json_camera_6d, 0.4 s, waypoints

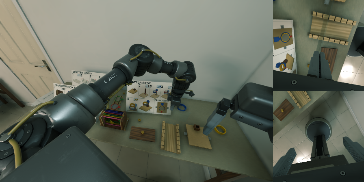R 210 108 199, 0 76 65, 81 38 -44, 110. L 236 115 670, 0 76 65, -27 62 -73, 1. Base. Head 36 40. Camera 779, 0 -76 -65
{"right": {"position": [0.210, 0.108, 0.199], "rotation": [0.583, -0.525, 0.621, 0.813, 0.376, -0.445], "gripper": 0.110}, "left": {"position": [0.236, 0.115, 0.670], "rotation": [0.963, 0.176, -0.206, -0.271, 0.623, -0.734], "gripper": 0.001}, "base": [0.000, 0.000, 0.000], "head": [0.620, 0.701]}

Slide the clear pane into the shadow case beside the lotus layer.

{"right": {"position": [0.210, 0.108, 0.199], "rotation": [0.582, -0.525, 0.621, 0.813, 0.376, -0.445], "gripper": 0.110}, "left": {"position": [0.162, 0.106, 0.664], "rotation": [0.662, 0.483, -0.574, -0.750, 0.425, -0.507], "gripper": 0.000}, "base": [0.000, 0.000, 0.000], "head": [0.619, 0.701]}
